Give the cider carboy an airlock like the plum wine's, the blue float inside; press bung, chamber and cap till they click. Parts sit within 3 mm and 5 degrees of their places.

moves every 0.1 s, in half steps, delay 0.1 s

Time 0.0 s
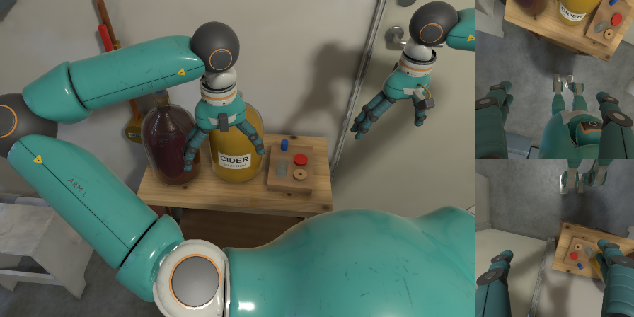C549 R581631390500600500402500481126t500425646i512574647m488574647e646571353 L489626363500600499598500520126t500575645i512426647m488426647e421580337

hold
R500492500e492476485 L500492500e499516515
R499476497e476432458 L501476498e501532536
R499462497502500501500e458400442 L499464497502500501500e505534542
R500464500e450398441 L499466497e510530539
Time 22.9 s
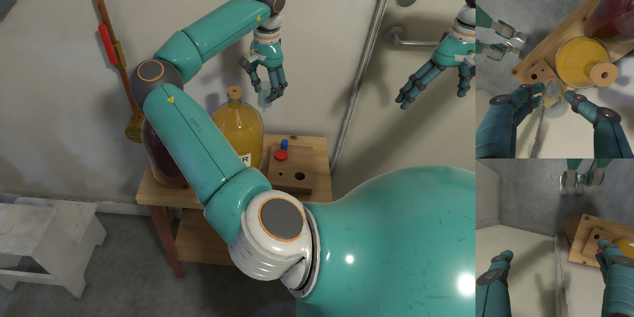C549 R609623407500600500402500480126t500425646i512574647m488574647e663549358 L511632426501600500434500575030t500523645i512477646m488476647e461590374

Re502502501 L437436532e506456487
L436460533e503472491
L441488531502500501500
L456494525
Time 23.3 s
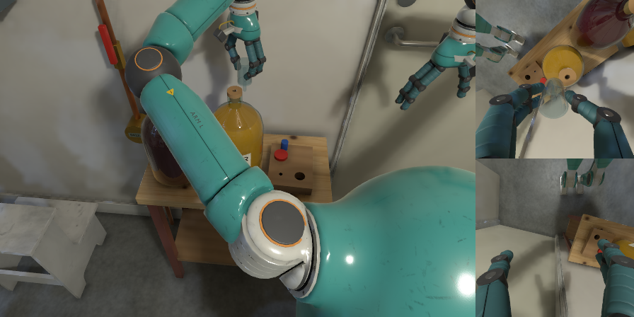C549 R609623407500600500402500480126t500425646i512574647m488574647e663549358 L498620433501600500433501575030t500523645i512477646m488476647e462583371

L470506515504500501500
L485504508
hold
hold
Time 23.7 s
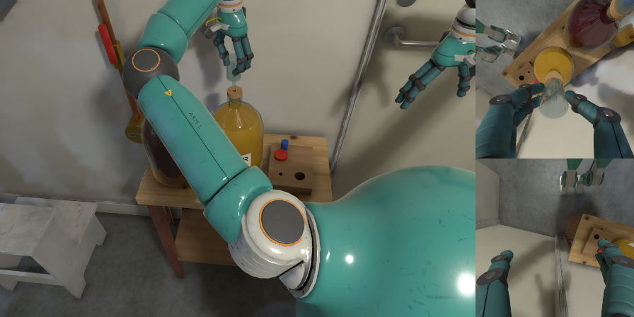C549 R609623407500600500402500480126t500425646i512574647m488574647e663549358 L492621436501600502434499575030t500523645i512477646m488476647e461583371

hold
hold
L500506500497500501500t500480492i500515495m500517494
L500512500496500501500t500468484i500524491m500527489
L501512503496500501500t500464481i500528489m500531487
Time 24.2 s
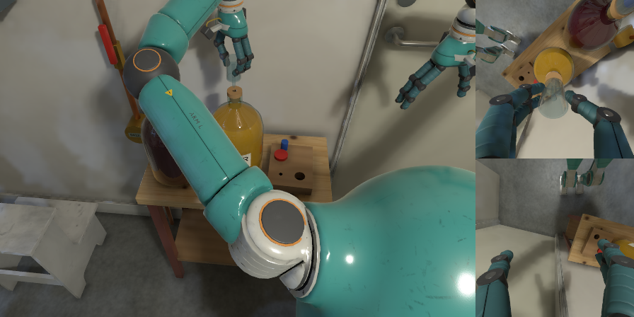C549 R609623407500600500402500480126t500425646i512574647m488574647e663549358 L492621436500600501434499575029t500523645i512477646m488477647e461583371

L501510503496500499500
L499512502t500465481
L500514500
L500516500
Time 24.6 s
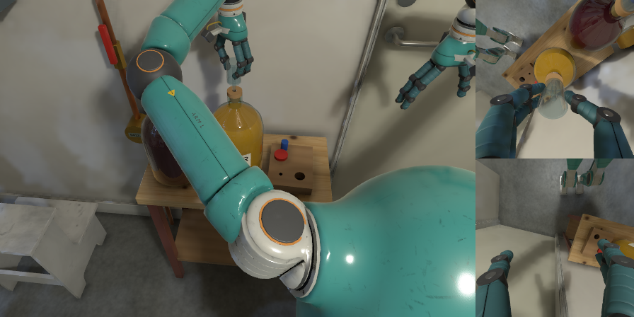C549 R609623407500600500402500480126t500425646i512574647m488574647e663549358 L492624436501600499434501575027t500522645i512478646m488477647e462584372

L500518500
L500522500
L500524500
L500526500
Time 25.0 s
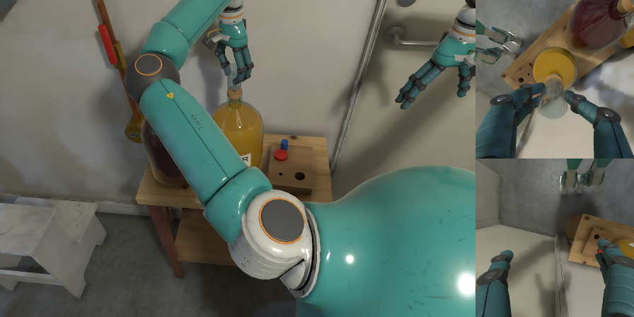C549 R609623407500600500402500480126t500425646i512574647m488574647e663549358 L492629436500600499434501575027t500522645i512478646m488477647e461586372

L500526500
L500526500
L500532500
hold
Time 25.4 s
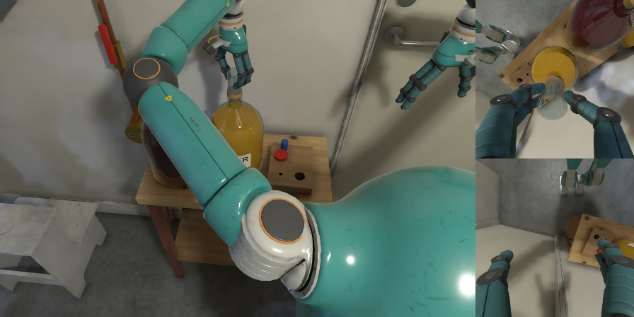C549 R609623406500600500402500480126t500425646i512574647m488574647e663549358 L492632436501600500434500575027t500522644i512478646m488477646e460588372

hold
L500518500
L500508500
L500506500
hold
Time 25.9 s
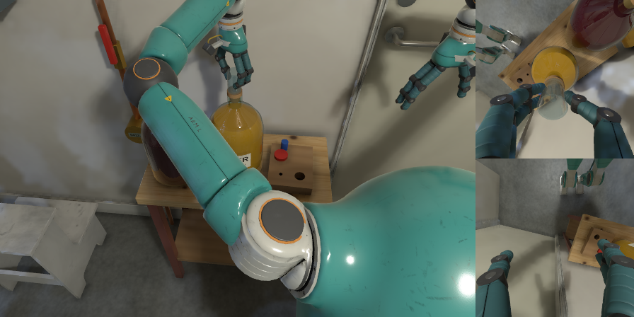C549 R609623407500600500402500480126t500425646i512574647m488574647e663549358 L492631436501600499434501575027t500522644i512478646m488477646e460588372

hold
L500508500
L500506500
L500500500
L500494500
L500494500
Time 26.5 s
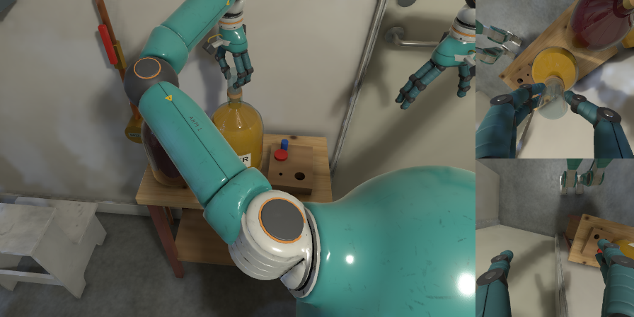C549 R609623407500600500402500480126t500425646i512574647m488574647e663549358 L492631436501600499434501575027t500522644i512478646m488477646e460588372

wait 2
Lt500481493i500515495m500516495
Lt500499500i500501500m500501500
Lt500501500i500499500m500499500
L500496500t500502500i500497500m500498500
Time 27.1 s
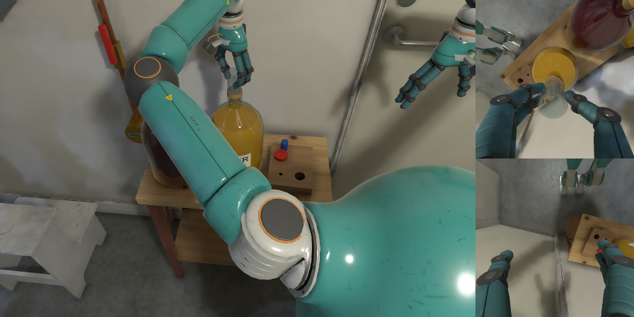C549 R609623407500600500402500480126t500425646i512574647m488574647e663549358 L492631436501600499434501575030t500523645i512477647m488475647e460588372

Lt500503499i500497499m500497499
Lt500505500i500495500m500495500
Lt500506500m500496499
Lt500504501m500497500
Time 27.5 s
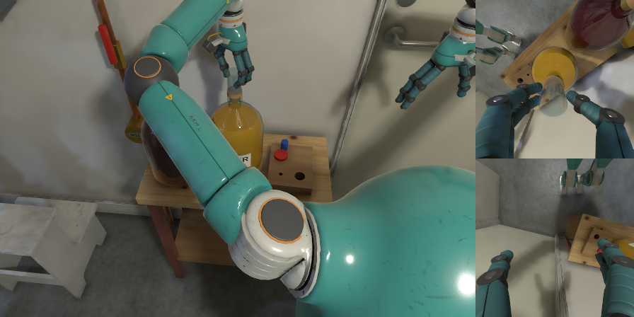C549 R609623407500600500402500480126t500425646i512574647m488574647e663549358 L492630436501600499434501575038t500528645i512473646m488472647e460587372

Lm500499500
hold
L500494500
L500480500502500501500
L503458499504500499500
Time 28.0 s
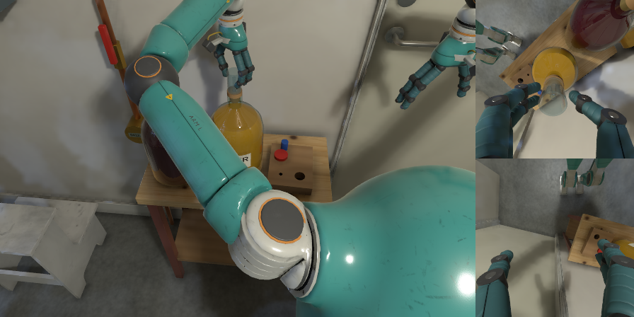C549 R609623407500600500402500480126t500425646i512574647m488574647e663549358 L492629436500600499434501575043t500531646i512471647m488470647e460587372

L506438500509500499500
L527446507513496500500
L559480518513488498500
L575524523507482498500t500495500i500505500m500505500
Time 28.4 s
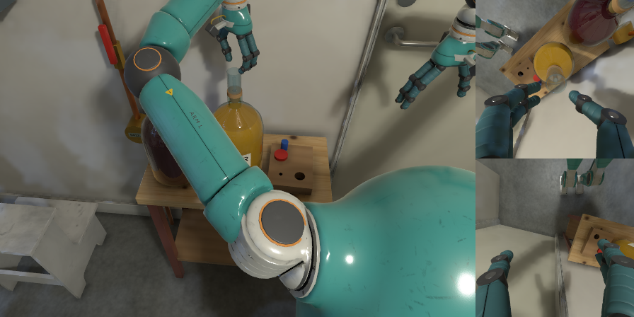C549 R609623407500600500402500480126t500425646i512574647m488574647e663549358 L497619438501600507432496573043t500531646i512471647m488470647e462583371

L568558523496480499500
L555582518489480501500t500495500i500505500m500505500
L546592513487480500500t500496499m500503499
L541592510489480501500t500488497i500509498m500509498
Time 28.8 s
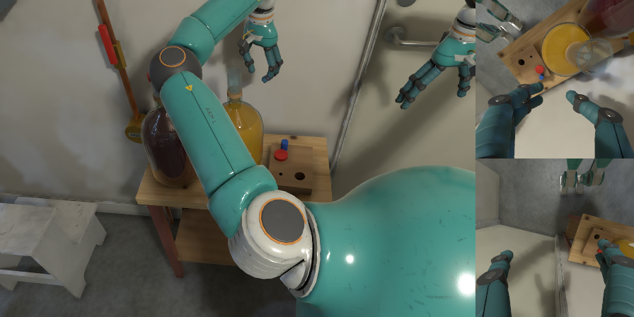C549 R609623407500600500402500480126t500425646i512574647m488574647e663549358 L511632442500600503422498562034t500526646i512475646m488474647e470587378

L541592510494480500500t500496499i500503499m500503499
L539592509498480499500t500502501i500499501m500500501
L537594508500480500500i500496501
L535594508500480500500i500497501
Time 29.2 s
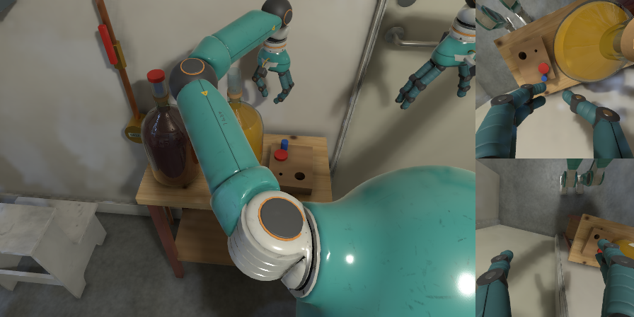C549 R609623407500600500402500480126t500425646i512574647m488574647e663549358 L520653444500600499413500549027t500522645i512478646m488478646e476596384

L537594508502480501500
L537592508503482499500
L537594508500482500500
L532588506500480500500
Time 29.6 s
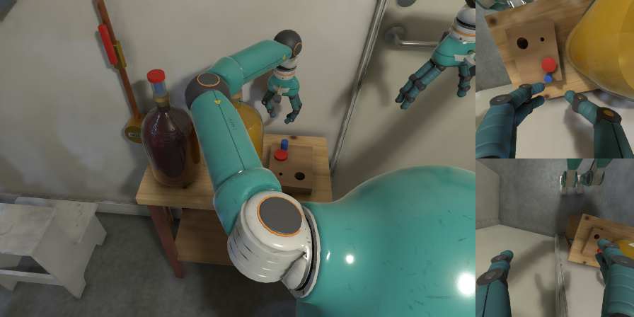C549 R609623407500600500402500480126t500425646i512574647m488574647e663549358 L528674445500600499407500536031t500524646i512477647m488477647e482607387

L522582503502480501500
L512564502502484501500
L504542501
L500524500
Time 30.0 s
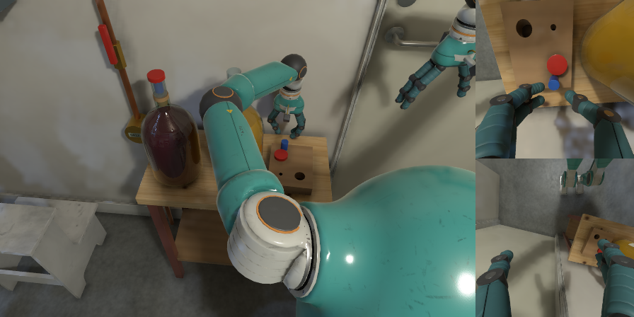C549 R609623407500600500402500480126t500425646i512574647m488574647e663549358 L532690446500600500403500523031t500524646i512477647m488477647e488617389

hold
L500502500
hold
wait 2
L499512502
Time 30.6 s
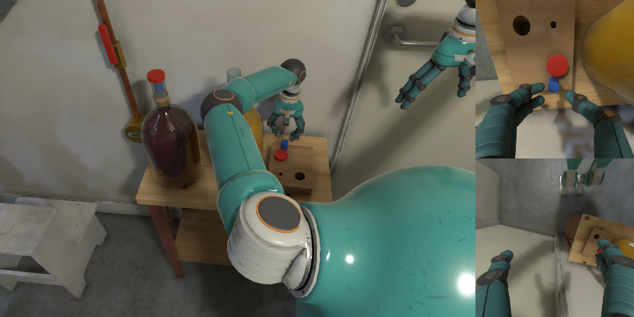C549 R609623407500600500402500480126t500425646i512574647m488574647e663549358 L532692446500600500403500523031t500524646i512477647m488477647e488619389

L501524503
L502534501
L500538500
L500530500
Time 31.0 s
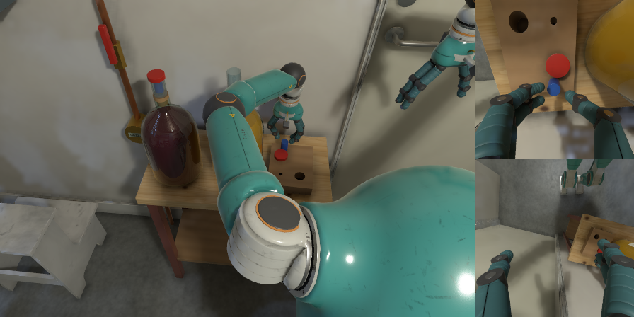C549 R609623407500600500402500480126t500425646i512574647m488574647e663549358 L532697447500600500403500523031t500524646i512477647m488477647e489621389

L499514502
hold
L500502500
Lt500495500i500504500m500505500
